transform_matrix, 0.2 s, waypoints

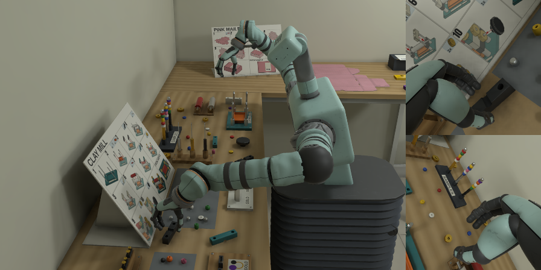R 400 -359 227, -1 0 -100, 91 42 0, 39, tips 12 13 104, 20 65 105, 6 65 105. L 525 460 35, 0 0 -100, -98 20 0, 37, tips 13 -12 105, 20 -62 105, 5 -62 105. Base. Camera 318 1425 783, 10 -90 -43, -99 -10 -2
right matrix: -0.423 0.906 -0.005 0.400 0.906 0.423 0.000 -0.359 0.002 -0.005 -1.000 0.227; gripper: 0.039; thumb: 0.012 0.013 0.104; index: 0.020 0.065 0.105; middle: 0.006 0.065 0.105
left matrix: -0.203 -0.979 -0.002 0.525 -0.979 0.203 -0.002 0.460 0.003 0.001 -1.000 0.035; gripper: 0.037; thumb: 0.013 -0.012 0.105; index: 0.020 -0.062 0.105; middle: 0.005 -0.062 0.105
base: 0.000 0.000 0.000

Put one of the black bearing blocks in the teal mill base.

right matrix: -0.422 0.906 -0.005 0.400 0.906 0.423 0.001 -0.359 0.003 -0.004 -1.000 0.227
left matrix: -0.204 -0.979 0.002 0.525 -0.979 0.204 0.006 0.458 -0.006 -0.001 -1.000 0.029; gripper: 0.027; thumb: 0.013 -0.019 0.105; index: 0.020 -0.058 0.105; middle: 0.005 -0.058 0.105
